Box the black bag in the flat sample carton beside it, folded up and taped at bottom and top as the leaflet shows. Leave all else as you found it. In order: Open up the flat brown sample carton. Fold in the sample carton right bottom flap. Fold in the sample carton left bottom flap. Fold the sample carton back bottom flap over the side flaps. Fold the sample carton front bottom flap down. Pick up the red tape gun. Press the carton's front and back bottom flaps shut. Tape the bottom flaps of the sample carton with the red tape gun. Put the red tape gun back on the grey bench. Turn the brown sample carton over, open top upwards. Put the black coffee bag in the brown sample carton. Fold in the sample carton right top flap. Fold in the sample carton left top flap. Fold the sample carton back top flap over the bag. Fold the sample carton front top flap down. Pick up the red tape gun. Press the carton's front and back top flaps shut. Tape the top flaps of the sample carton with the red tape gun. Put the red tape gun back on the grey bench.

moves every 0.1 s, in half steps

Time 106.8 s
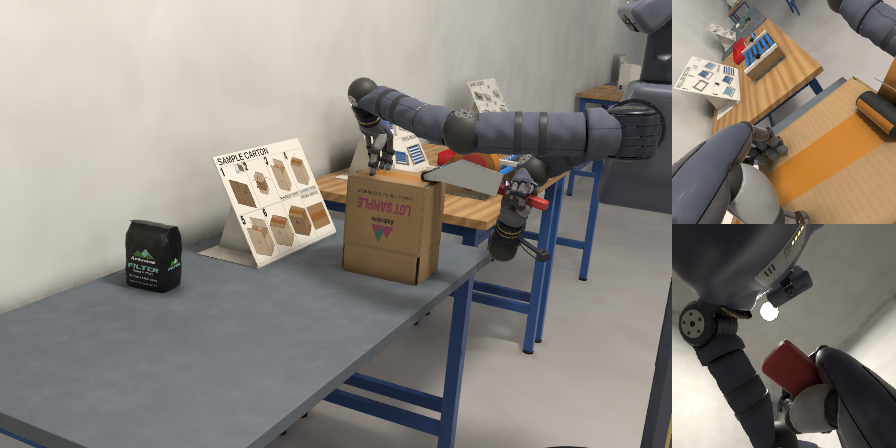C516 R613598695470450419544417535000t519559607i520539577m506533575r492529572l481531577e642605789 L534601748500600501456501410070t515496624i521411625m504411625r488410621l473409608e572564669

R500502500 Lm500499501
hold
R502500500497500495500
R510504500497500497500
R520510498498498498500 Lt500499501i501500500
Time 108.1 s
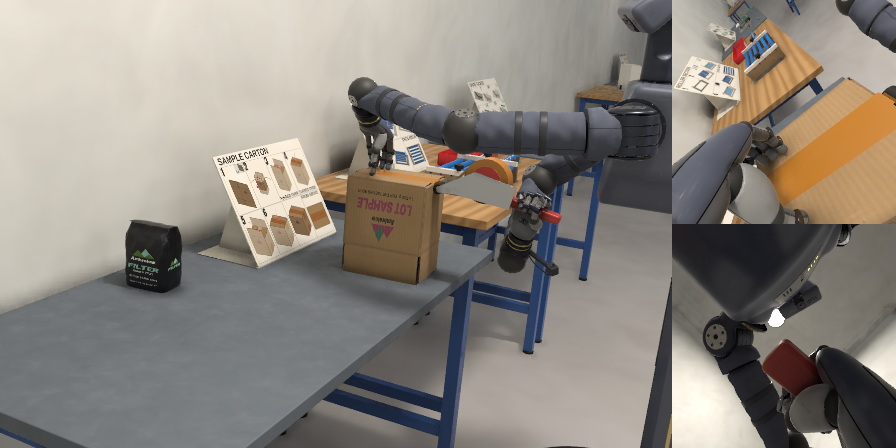C516 R621605692472450418547418534000t519560607i520540577m506533575r492529572l481531576e647611787 L534601748500600501457500410070t514495625i521410626m504410625r488410621l473409608e572564669

Lm501499500
Rl504502496
Lt501500500
R496496501
Lt502501500
hold
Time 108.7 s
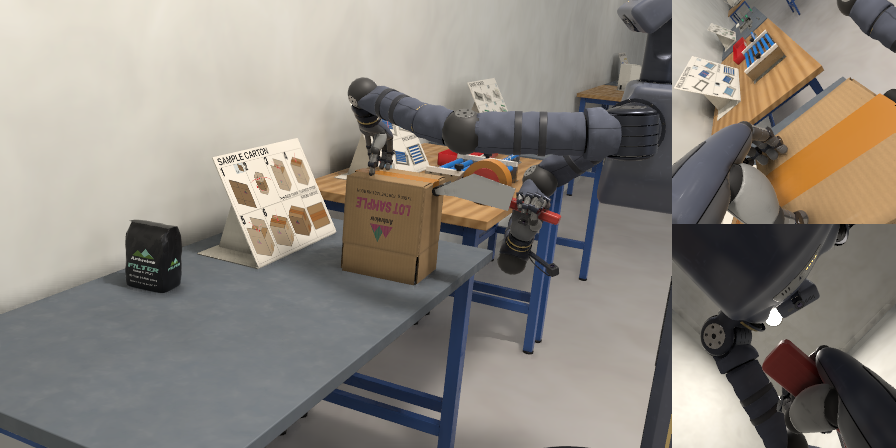C516 R621605692472450418546418534000t519560607i520540577m506533575r492529572l481531576e647612787 L534601748500600501457501410070t514495624i521410626m504410625r488410621l473409608e572564669

R500498500502500500500 L500500500500500500500m500500501
hold
hold
L500502500t499500501
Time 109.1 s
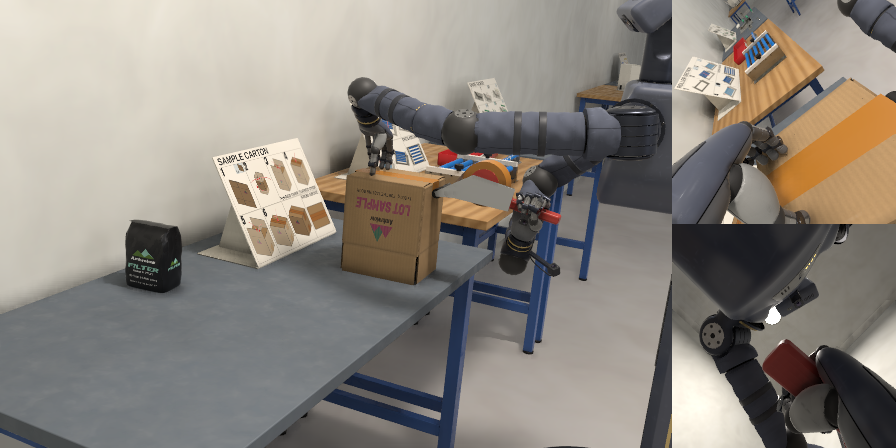C516 R621605692471450418545418535000t519560607i520540577m506533575r492529572l481531576e647612787 L534601748500600501457501410071t516496624i521410626m504410626r488410621l473409608e572564669

Lt499500500
R500498500503500505500
R496500501504500507500 L498506500
R494500499506498509500 L498510498498500500500
R494498499 L498512498496498499500
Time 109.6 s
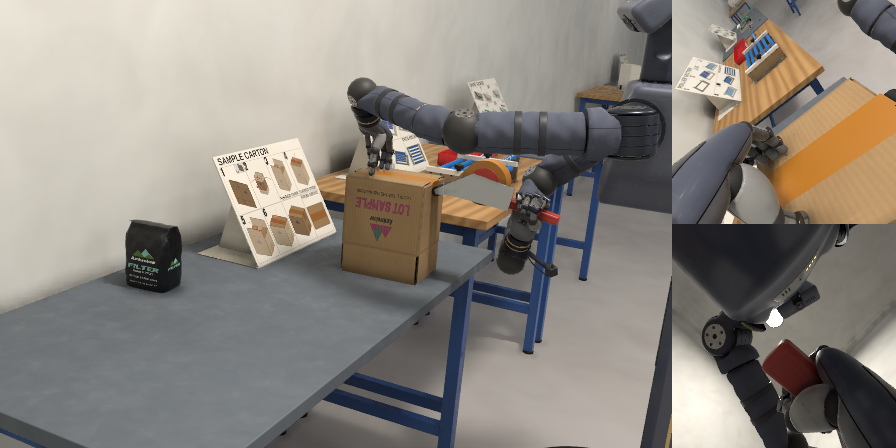C516 R621605692473450418547419534000t519560607i520540577m506533575r492529572l481531576e646611787 L534601748500600501456501410071t515496624i521410626m504410625r488410621l473409608e572564669

R494498501
R495498503503500503500
Lt501500501
Lm500501501
R496492501
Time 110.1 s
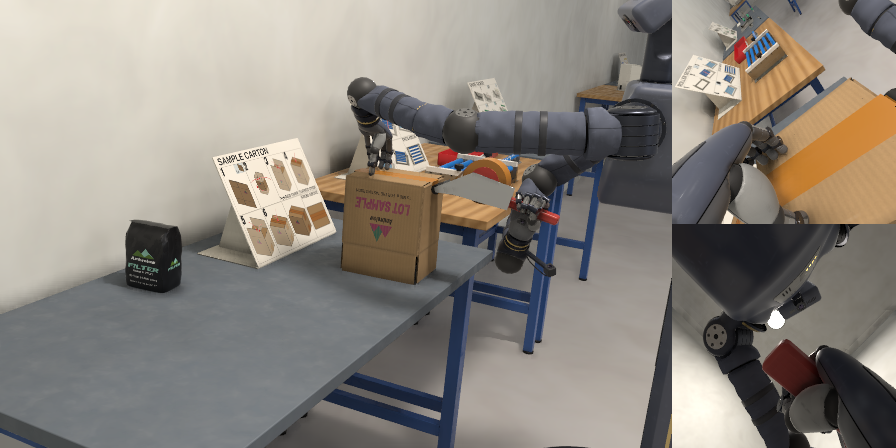C516 R621605692473450418548419534000t519560607i520540577m506533575r492529572l481531576e646611787 L533601748500600501457501410071t514496625i521410626m504410625r488410621l473409608e572563670

R496484501 Lm500501500
R496490501
R496506501
R496518501
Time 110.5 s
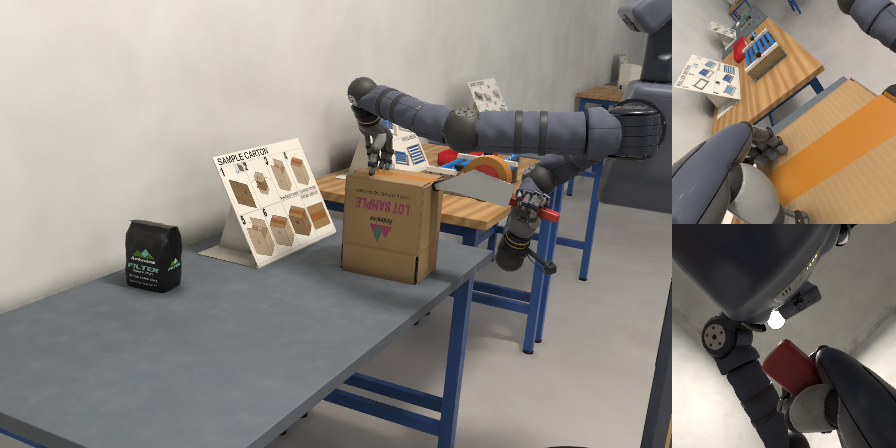C516 R621604692473450418548419534000t519560607i520540577m506533575r492529572l481531576e646611787 L534601748500600500457500410071t514496625i521410626m504410625r488410621l473409608e572563670

R496522501
R496522501
R496524501
R496526501 Lt502499499i499500500m500501501
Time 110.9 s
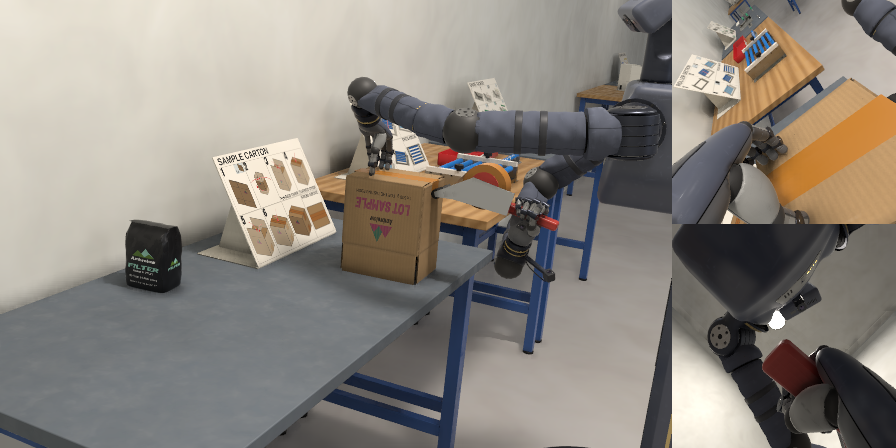C516 R621609692473450418548419533000t519560607i520540577m506533575r492529572l481531576e647613785 L534601748500600500457500410071t515496625i521410625m504410625r488410621l473409608e572563670

R496528501e514518487
R496520501e514518491
R497508503e505508497
R498484500499498496500e502500508 Li500501500
